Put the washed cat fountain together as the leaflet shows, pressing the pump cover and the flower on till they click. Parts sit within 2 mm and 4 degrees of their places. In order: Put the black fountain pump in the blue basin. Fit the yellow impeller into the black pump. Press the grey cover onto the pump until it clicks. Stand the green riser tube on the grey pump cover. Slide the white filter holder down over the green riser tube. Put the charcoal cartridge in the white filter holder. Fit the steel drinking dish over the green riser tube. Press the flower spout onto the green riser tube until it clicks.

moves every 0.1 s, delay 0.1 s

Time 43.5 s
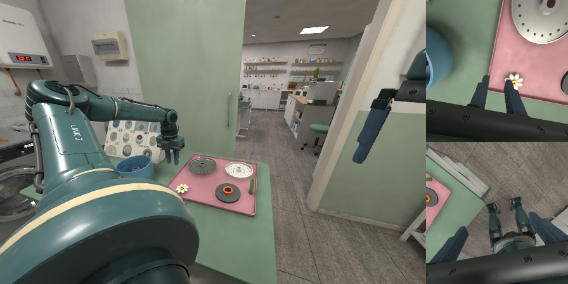C525 R558528285500600501559501419110e576487212 L458591390499600500595501469028e419516330 E554524

L553502488e512509517
L553502488499500499500e513513519
L553502489e516517521
L553502489500499499500e519519522
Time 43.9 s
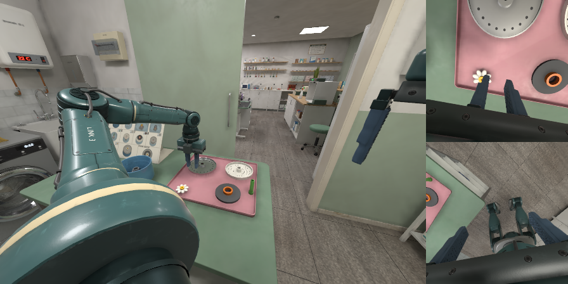C525 R558529285500600501559501419110e576487212 L481592385499600500595501469028e425522339 E554524

L550501490e523510519
L547500491e529495515
L549500491e539483513
L553500490e546477510
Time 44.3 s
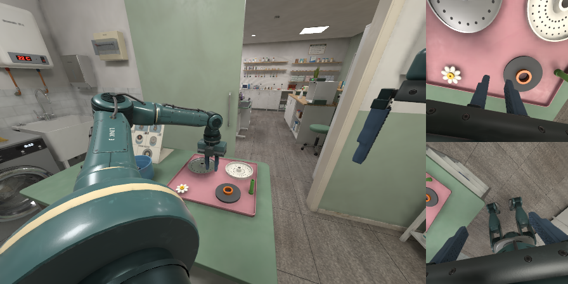C525 R558528285500600501559501419110e576487212 L502593381499600500595501470028e439521346 E554524

L555501490
L555501490
L554503489
L553505489
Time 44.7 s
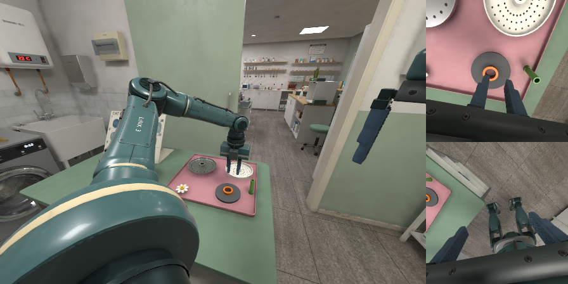C525 R558529285500600501559501419110e576487212 L525594376499600500595501470028e461514349 E554524

L543509492
L530513495
L515510498
L505504500
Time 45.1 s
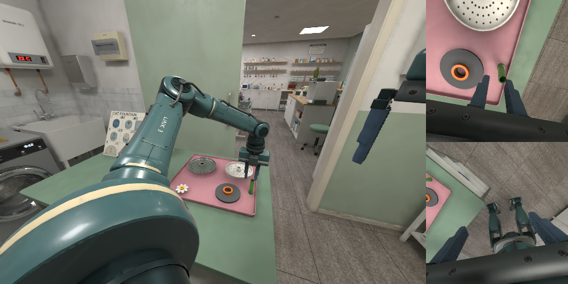C525 R558529285500600501559501419110e576487212 L539599373499600500595501469028e474514349 E554524

L501500500
hold
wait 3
L499500500
hold
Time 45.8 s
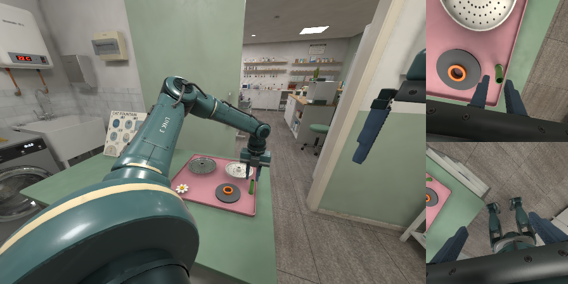C525 R558529285500600501559501419110e576487212 L539599373499600500595500469028e474514349 E554524

hold
L502501501
L503503501
L503507500
